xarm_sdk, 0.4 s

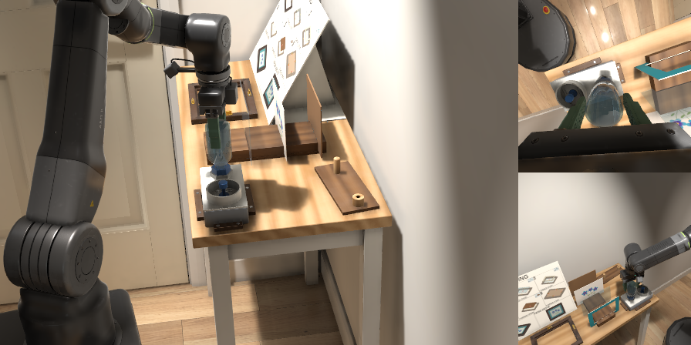R 416 406 141, 0 -1 -100, 39 92 -1, 60. Base. Camera 114 -1154 989, 21 83 -51, 96 -27 -5
arm.set_servo_cartesian([415.7, 406.2, 141.2, -179.6, 0.1, 157.2])
arm.set_gripper_position(467)
base.move(0.0, 0.0, 0.0)

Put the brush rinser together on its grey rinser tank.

arm.set_servo_cartesian([415.9, 406.2, 140.8, -179.5, 0.1, 162.3])
arm.set_gripper_position(374)
